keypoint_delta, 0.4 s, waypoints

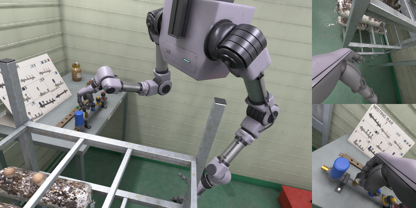R -303 561 907, 0 100 0, -98 0 21, 11, tips 14 34 124, 22 60 126, 5 60 126, -12 42 56, -28 40 51. L 204 788 636, -68 44 58, 22 -64 74, 96, tips 15 12 123, 26 -105 124, 5 -106 125, -16 -106 122, -40 -102 103. Base. Camera 1546, 6 48 88, 99 -13 0

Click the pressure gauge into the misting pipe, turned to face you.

R501498500489500503510500498t501511497i499494498m500494498r500501500l500500500 L500500500i500500500m500500500 B500500500
